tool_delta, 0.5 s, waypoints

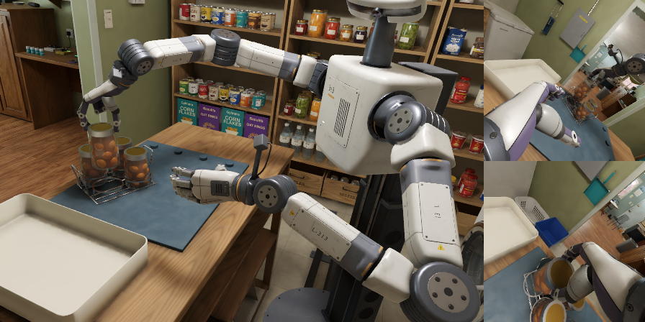R -364 381 906, 0 100 0, -100 0 3, 65, tips 15 6 124, 24 87 126, 7 86 125, -10 43 56, -22 42 51. L -71 396 720, -36 26 90, 93 0 37, 96, tips 15 9 124, 21 -102 125, 4 -102 126, -13 -103 122, -28 -101 104. Base. Camera 623, 4 45 89, 100 -8 0

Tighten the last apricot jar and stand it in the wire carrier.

R499499577499501500485t503534495i499485499m500483496r500500500l501500500 L500501500500500500501t500500501i500500501m500500500r500500500l500500500 B500500500
